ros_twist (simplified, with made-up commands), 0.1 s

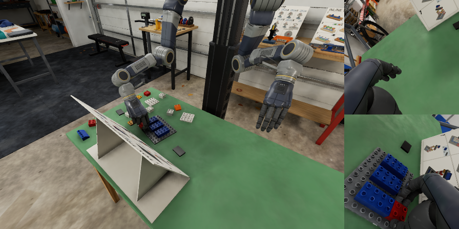R 509 -80 28, 0 0 -100, 20 98 0, 26, tips 15 25 124, 24 66 125, 6 66 125, -10 43 56, -22 42 51. L 289 371 164, 0 0 -100, -99 -11 0, 96, tips 15 12 123, 21 -106 124, 4 -106 125, -13 -107 122, -28 -104 102. Base. Camera 855 416 563, -58 -51 -63, -65 76 -2

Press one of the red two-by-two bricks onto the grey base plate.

right_twist: {linear: {x: 0.003, y: 0.009, z: 0.025}, angular: {x: 0.00, y: 0.00, z: 0.00}}
right_gripper: {position: 0.029}
right_thumb: {thumb_x: 0.000, thumb_y: -0.015, thumb_z: 0.000}
right_index: {index_x: -0.002, index_y: 0.014, index_z: 0.001}
right_middle: {middle_x: -0.001, middle_y: 0.013, middle_z: 0.001}
right_ring: {ring_x: 0.000, ring_y: 0.000, ring_z: 0.000}
right_little: {little_x: 0.000, little_y: 0.000, little_z: 0.000}
left_twist: {linear: {x: 0.000, y: 0.000, z: 0.000}, angular: {x: 0.00, y: 0.00, z: 0.00}}
left_gripper: {position: 0.096}
left_thumb: {thumb_x: 0.000, thumb_y: 0.000, thumb_z: 0.000}
left_index: {index_x: 0.000, index_y: 0.000, index_z: 0.000}
left_middle: {middle_x: 0.000, middle_y: 0.000, middle_z: 0.000}
left_ring: {ring_x: 0.000, ring_y: 0.000, ring_z: 0.000}
left_little: {little_x: 0.000, little_y: 0.000, little_z: 0.000}
cmd_vel: {linear: {x: 0.000, y: 0.000}, angular: {z: 0.00}}
